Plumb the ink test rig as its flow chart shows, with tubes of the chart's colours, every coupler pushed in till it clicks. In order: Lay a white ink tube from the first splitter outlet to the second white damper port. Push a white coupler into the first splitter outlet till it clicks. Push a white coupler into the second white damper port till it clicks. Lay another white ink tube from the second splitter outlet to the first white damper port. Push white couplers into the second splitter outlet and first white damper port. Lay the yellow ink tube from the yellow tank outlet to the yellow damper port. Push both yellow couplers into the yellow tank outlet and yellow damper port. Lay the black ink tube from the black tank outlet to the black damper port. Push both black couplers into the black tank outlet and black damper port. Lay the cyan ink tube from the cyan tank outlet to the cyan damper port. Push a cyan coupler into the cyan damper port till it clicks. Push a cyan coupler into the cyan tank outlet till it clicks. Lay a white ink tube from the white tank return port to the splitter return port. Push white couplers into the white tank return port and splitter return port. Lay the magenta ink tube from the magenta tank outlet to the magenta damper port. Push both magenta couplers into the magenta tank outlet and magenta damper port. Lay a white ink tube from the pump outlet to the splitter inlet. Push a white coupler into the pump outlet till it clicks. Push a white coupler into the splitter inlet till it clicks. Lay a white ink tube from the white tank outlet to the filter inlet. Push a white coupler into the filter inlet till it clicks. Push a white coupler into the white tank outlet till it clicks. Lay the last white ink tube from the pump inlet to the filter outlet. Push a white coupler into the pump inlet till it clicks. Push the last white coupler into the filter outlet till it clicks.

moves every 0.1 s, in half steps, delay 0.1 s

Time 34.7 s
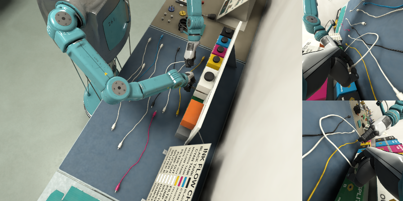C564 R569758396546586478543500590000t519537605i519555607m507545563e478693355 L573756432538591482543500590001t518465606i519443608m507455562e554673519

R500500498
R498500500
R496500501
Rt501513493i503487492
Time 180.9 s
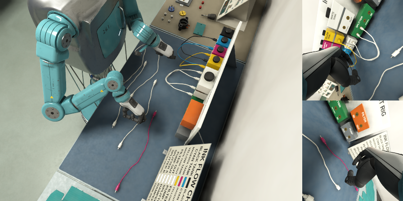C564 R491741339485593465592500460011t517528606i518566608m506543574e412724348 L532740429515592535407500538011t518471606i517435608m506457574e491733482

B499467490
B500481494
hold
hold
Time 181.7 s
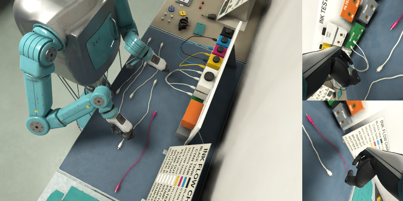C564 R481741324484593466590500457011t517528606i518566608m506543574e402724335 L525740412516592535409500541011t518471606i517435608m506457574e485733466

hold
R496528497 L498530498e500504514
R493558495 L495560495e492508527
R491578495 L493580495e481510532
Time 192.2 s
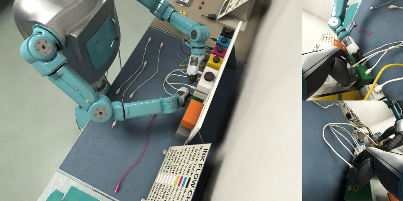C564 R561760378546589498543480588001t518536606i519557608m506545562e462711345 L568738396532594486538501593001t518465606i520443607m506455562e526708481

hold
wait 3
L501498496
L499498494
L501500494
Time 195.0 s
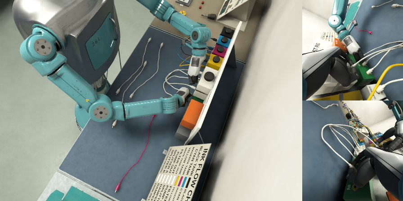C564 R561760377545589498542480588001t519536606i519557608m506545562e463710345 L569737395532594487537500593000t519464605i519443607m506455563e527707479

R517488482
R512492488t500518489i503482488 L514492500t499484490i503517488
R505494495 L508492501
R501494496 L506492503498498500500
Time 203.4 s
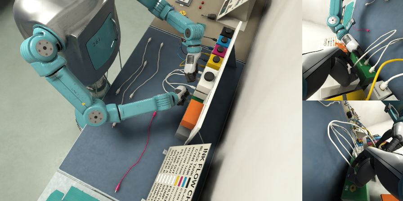C564 R559757378554584493543480588000t518536606i519557607m507543567e456714342 L567735396546586477544500590000t517464605i519443607m506456569e524711487

R447450517502512500500t500493501i499507501 L454478526496486501500t500506501i499493501m500500503
R448452509506520499500t500498499i500502500 L458482524492478503500t500502499i500498500m500500502
R458466496508528497500t500501499 L471490518489472505500i500501500
R470480486510534497500i500499500 L484496512487468506500
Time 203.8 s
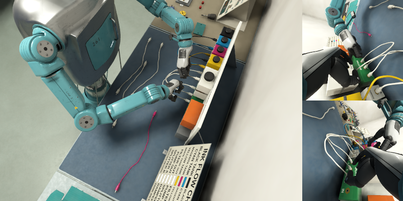C564 R548748381553584490551477583011t517528607i518566608m507543574e448717338 L558732401547586479533505594011t518472607i518434608m506457574e521714493

R477488480510538497500 L491500509487466506500
R477492479510538497500 L493500509489466505500
R477492477510538499500 L492500511489464505500
R475492474510538501500 L492500511491464505500
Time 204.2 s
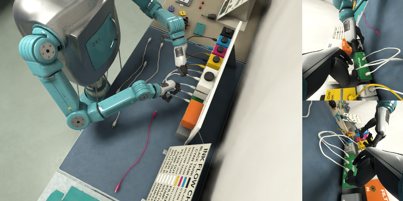C564 R543745376551584482571470564010t517529606i518565608m507543574e438725342 L556731404548586483509514599011t518472606i518435608m506457574e514720496

R474492472508538501500 L492500511493464505500
R468490467506536503500 L490500511497466506500
R463488460505536507500 L490502513499464508500
R460484454503536510500 L490500515499464508500
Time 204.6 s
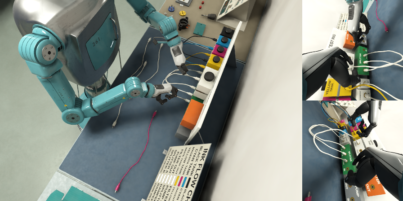C564 R536743369544586475586469541010t517529606i518565608m507543574e431730349 L554731406548588492482518597011t518472606i518435608m506457574e507725494

R456484451502536512500 L490500515501464506500
R454484451502536514500 L490502517503464507500
R455484449500536514500 L488500516503464507500e475514462
R457484449500536514500 L488500516505464507500
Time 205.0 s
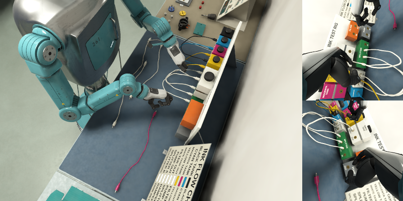C564 R526740359528590467596476516010t517529606i518565608m507543574e427732353 L552732410543590505456516588011t518472606i518435608m506457574e502729488

R457484449502536514500 L488500516505464509500e491504466
R457484447502536514500 L490500517505466509500e505496477
R455484447502536514500 L490500517505466509500e517492482
R455484447500536514500 L490502517507464509500e523488483
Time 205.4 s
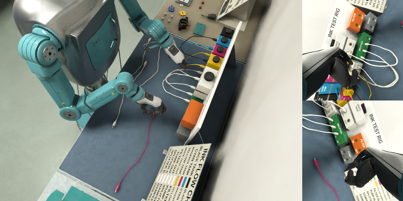C564 R516737347509593464598486489010t517529606i518565608m507543574e427733355 L549732414535592518434510575011t518472606i518435608m506457574e499730482

R457484447500536514500 L489502519507464507500e517490480
R459484450502534514500 L489500519505466507500
R462486456502530512500 L490500517505468509500
R469488465501524510500 L492500513505472507500
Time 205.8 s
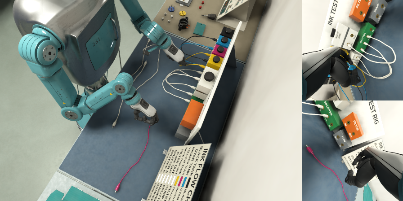C564 R506733337491593465593496465010t517529606i518565608m507543574e430732354 L546732419523593529417504555011t518472606i518435608m506457574e502728478

R479492475501518508500 L495500509503480505500
R488496484499512504500 L497500508502488502500
R495498493
hold
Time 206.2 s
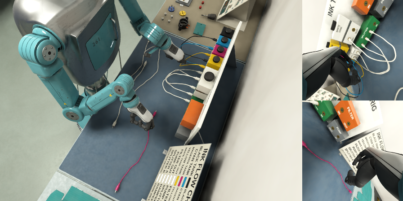C564 R502732332483593467589500454010t517529606i518565608m507543574e432731353 L545732421517593533410500544011t518472606i518435608m506457574e501728473

hold
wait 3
B500494500
B500482500
L499500496 B500468501
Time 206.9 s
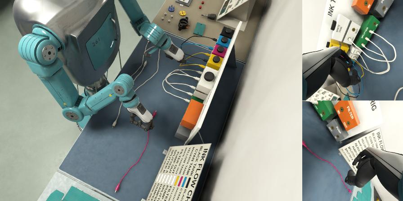C564 R501732332483593467589500454010t517529606i518565608m507543574e432731352 L545732421517593533410500544011t518472606i518435608m506457574e501728472

B500457501
B500448501
B500442502
B499438502
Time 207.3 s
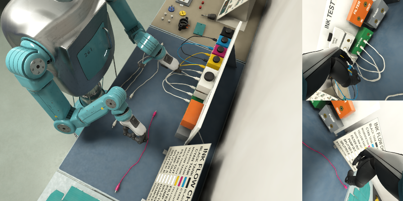C564 R494732316483593467589500454010t517529606i518565608m507543574e424731336 L537732405516593533410500544011t518472606i518435608m506457574e493728457

B499438502
B500441501
B500446501
B500454501
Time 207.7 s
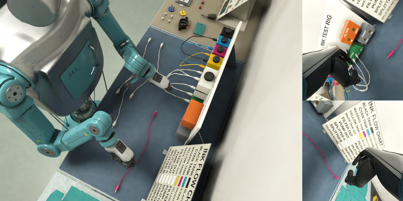C564 R482732291483593467589500455010t517529606i518565608m507543574e413731312 L525732381516593534410500543011t518472606i518435608m506457574e481728433

B500464501
B500476501
B500488500
hold
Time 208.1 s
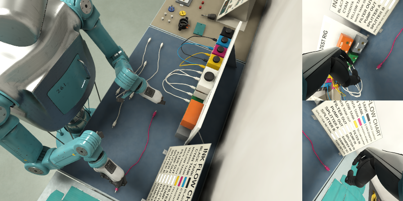C564 R475732276484593467589500455010t517529606i518565608m507543574e406731297 L518732366516593534410500543011t518472606i518435608m506457574e474728418

hold
hold
hold
hold
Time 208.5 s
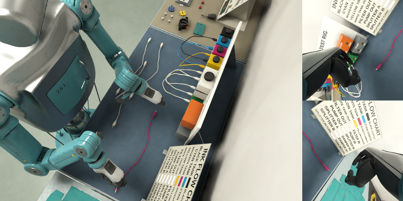C564 R475732276483593467589500455010t517529606i518565608m507543574e405731296 L518732366516593534410500543011t518472606i518435608m506457574e474728417

hold
hold
R502526498 L502526498
R505556497 L507556497
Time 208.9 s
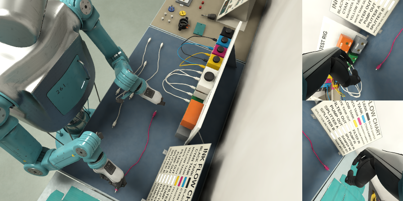C564 R475732276484593467589500455010t517529606i518565608m507543574e405731296 L518732365516593533410500543011t518472606i518435608m506457574e473728417

R507578497 L509578495
R508586497 L509586495
R508590497 L509590493
R508588497500500500500 L509586493
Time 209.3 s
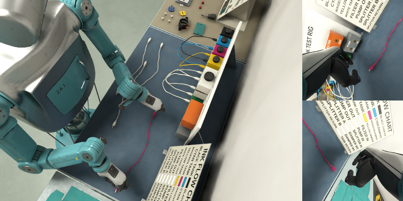C564 R477749275483593467589500455010t517529606i518565608m507543574e398733299 L519749364516593534410500543011t518472606i518435608m506457574e468731422

R507574497 L509574495
R505556497 L507558497
R504530499 L502532498
R502512500
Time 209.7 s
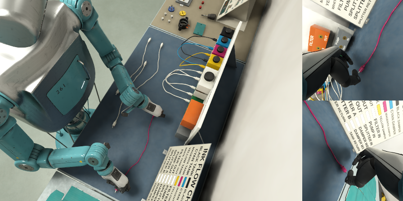C564 R478763274483593467589500455010t517529606i518565608m507543574e394734301 L521763363516593534410500543011t518472606i518435608m506457574e465732424

hold
hold
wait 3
L502500498
hold
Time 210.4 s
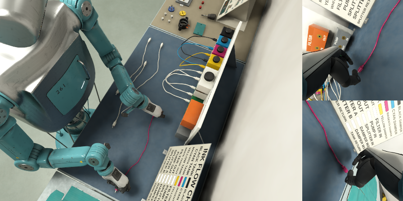C564 R478764275483593467589500455010t517529606i518565608m507543574e394735301 L521764363516593534410500543011t518472606i518435608m506457574e464733424

hold
hold
R500520500500498500500 L500522498e513496510
R502542498500496500500 L500542498e520494515
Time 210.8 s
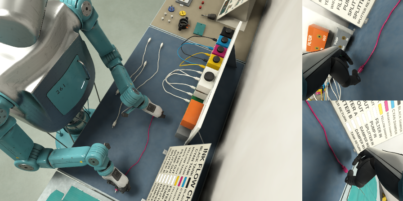C564 R478764275483593467589500455010t517529606i518565608m507543574e394735301 L521764363516593533410500543011t518472606i518435608m506457574e465733424

R500544498500496500500 L500544500e512496512
R500530500 L500532500
R500516502 L500518500
hold
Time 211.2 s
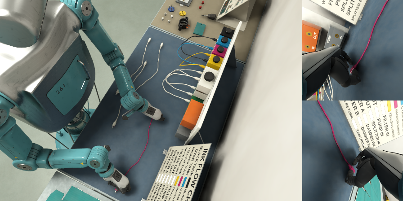C564 R478772274484593466590500457010t517529606i518565608m507543574e392735302 L521772363516593534410500543011t518472606i518435608m506457574e467732426

hold
hold
R500502500t500504500i500495500 L500502500t500495500i500505500
R500504498 L500504500
Rt500504500
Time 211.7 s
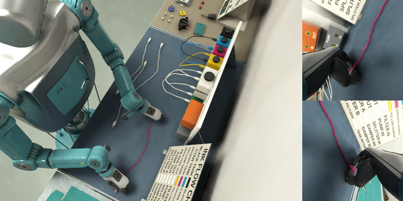C564 R478772274484593466590500457007t517531607i518563607m507543574e392735302 L521773363516593533410500543008t518470606i518437607m506457574e467732426

Ri500496501 Li501504501
Rt500502500i500496501 Lt500498500i501504501
Rt500502500i500496501 Lt500498500i501504501
Rt500501499i500498499 Lt500499498i500502498
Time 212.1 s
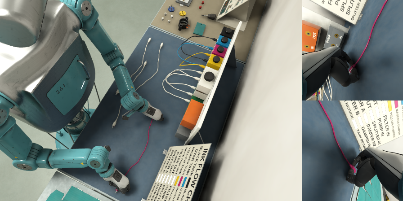C564 R479772274484593466590500457002t517533607i518558608m507543574e392735302 L521772363517593533410501543003t518467607i519442608m506457574e467732426

R498500502t501509495i502491495m500500498 L498500502502502500500t501491494i501509494m500500497
R498478502500496500500t502516490i503485490m500500497 L498474502502506500500t502484490i503514490
R501448506500490500500m500500497 L500444502500512500500m500500497
R505432519498480500500t502513494i502487493m500500497 L499428504496522497500t501488495i502512494m500500497
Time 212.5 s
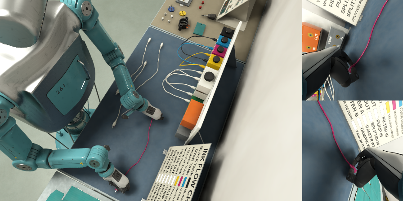C564 R478769275485593466591500459000t518535605i519557607m507543571e392735301 L521769363517593533411500546000t518465604i519443607m506457572e467732427

R512430532498472500500t501508497i500491495m500500497 L499428508496532497500t501493498i502509497m500500497
R514432542498468502500t501507498i500492496m500500497 L501432510496536497500i502509496m500500497
R514436544500466502500t501507497m500500497e516490474 L501436510496538497500t501490496i502511494m500500497
R514438544500464500500m500500497 L501438510494538497500t501491496i501510494m500500497
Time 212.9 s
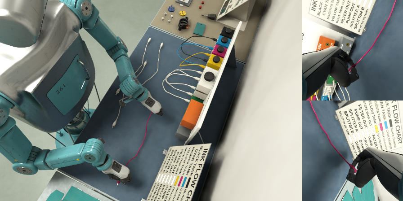C564 R481754282492592462598499478000t518535606i518557608m507543568e393734298 L521754364526593526424503565000t518465606i519443608m506456568e471730434

R514438544500464500500t501509495i502490494m500500497 L499440510494538497500t501492496i501509494m500500497
R516440545498466500500t501507496i502491495m500500497 L501446510496538497500t501493497i502508495m500500497
R516444545498466500500m500501498 L501452510496536497500
R517452549500464500500 L501456510496536497500t501491496i502510494m500499498
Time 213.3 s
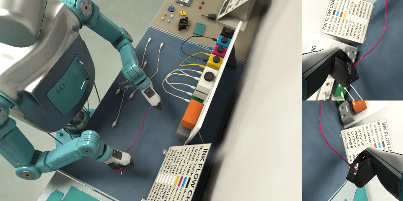C564 R484741291502592460600499504000t518535606i519557608m507543564e398731293 L521742366534593514445507583000t518465606i519443608m507456564e477725444

R517460551500464500500m500501499 L500462512496538497500t500493497i501508495
R519470553500466500500 L502472512494538499500m500499499
R520476557500466500500 L502478512494538499500t501492496i502509494
R520484559500464500500 L500484514496538497500t501493497i502508495
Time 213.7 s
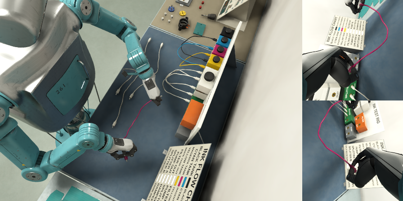C564 R489734302513592462595499530001t518535606i519557608m507544563e405729291 L522735368537593501470511595001t518465606i518443608m507455563e482718455

R522490560500464500500 L500486514496536497500
R522496562500466500500 L502490512494536499500
R524500562498466500500 L502494512494538499500
R523500564498464498500 L502498514494538497500
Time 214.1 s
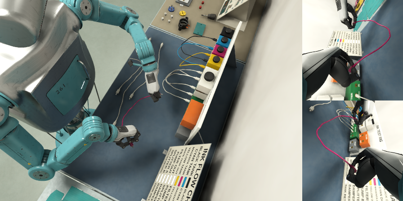C564 R494732315522591466585500553001t518535606i519557608m507544563e411728292 L522732370538592488497514599001t518465606i519443608m507455563e484710465

R524500562500464498500e529488496 L502500514496538497500
R522500562500464500500e534480487 L502502512496538497500
R522500562500466500500t501508496i501491494m500501500e536478491 L502502512496538497500t501492496i501509494
R522500560500466500500t502510496i502489493e538474487 L502500512494538497500t501493497
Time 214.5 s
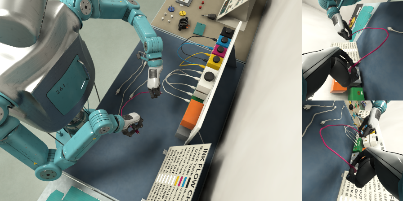C564 R499732329531591471568500573001t518535606i519557608m507545563e418725292 L522732373534590475525517595001t518465606i519443608m507455563e486702471

R520500555500468500500t502507497i502492495e538474489 L502500514494536499500i501508495
R516500543500476500500t501508496i502491494e529480492 L501500510496528499500t501492496i502509494
R510500530500484500500t501508497e519486495 L501500506498520498500t501493497i502508495
R504500515500492500500t501507497i501491495e509492495
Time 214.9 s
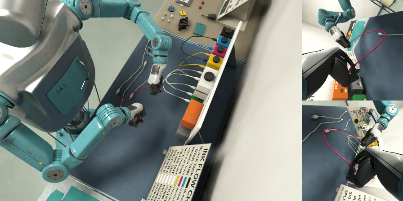C564 R503732340536591478552501585001t518535606i520557608m507545563e425720290 L523732375529589465546520587001t518465606i519443608m507455563e487700472

L500498500500504500500
hold
R500500500502500500500
hold
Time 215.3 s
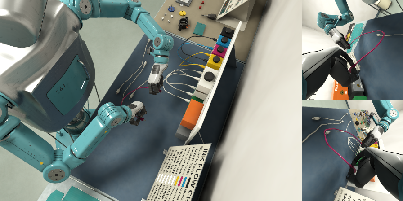C564 R503732341537591478550500587001t518535606i520557608m507545563e427719290 L523731375528589464549520585001t518465606i519443608m507455563e487700472

hold
B500501500
B500505500
B501513501
B501523502
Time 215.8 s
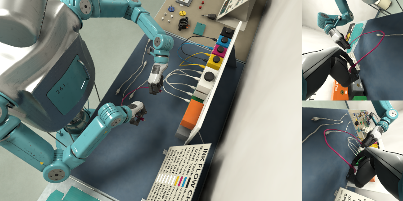C564 R504732342537591479550500587001t518535606i520557608m507545563e427719291 L523731375528589464549519585001t518465606i519443608m507455563e488700473

B501533503
B501542504
B502549505
B502554505
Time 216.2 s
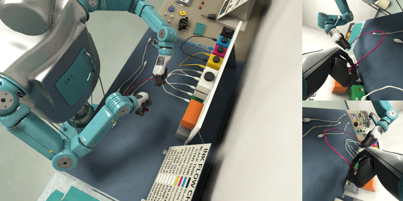C564 R510732354537591480549500587001t518535606i520557608m507545563e434719303 L529731389528589464548519586001t518465606i519443608m507455563e493700485

B502559505
B502564505
B502567506
B503568506
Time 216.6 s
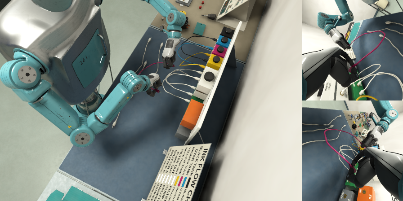C564 R522732379537591480548500588001t518535606i520557608m507545563e447719326 L541731414529589465547519586001t518465606i519443608m507455563e503700510

B503567506
B502565506
B502563506
L498500500 B502559505
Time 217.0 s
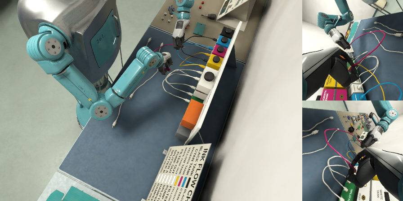C564 R536732408537591481546500589001t518535606i520557608m507545563e462719354 L554732443529589465545520587001t518465606i519443608m507455563e515700538

B502553504
B502546504
R499500496 B501539504
B501531503
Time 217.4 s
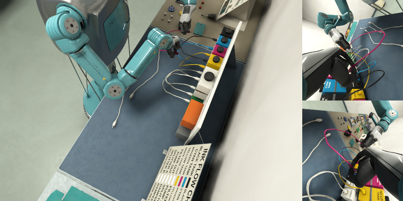C564 R547732432538591481545500589001t518535606i520557608m507545563e473719376 L564732467530589465544520588001t518465606i519443608m507455563e523700561

B501522502
B501512501
Rt502507498i501491494
hold
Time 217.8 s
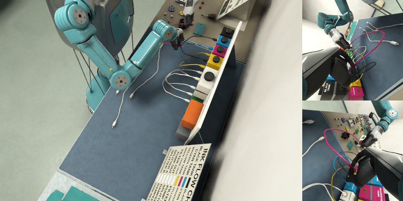C564 R552732442538591481544500590001t518535606i520557608m507545563e478719385 L568732477530589465543520588001t518465606i519443608m507455563e527700571

hold
hold
hold
hold
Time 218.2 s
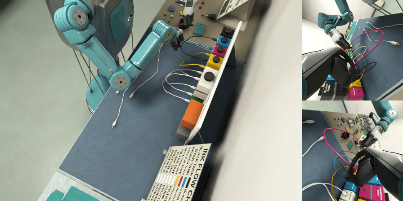C564 R551732441538591481544500590002t519534607i521556607m507545563e478719385 L568732476530589466543520588001t518465606i519443608m507455563e527700571

hold
R523496493e518478484 L518522488t502494498i501509494
R549494485e533464480 L538546475
R570494474 L554566463
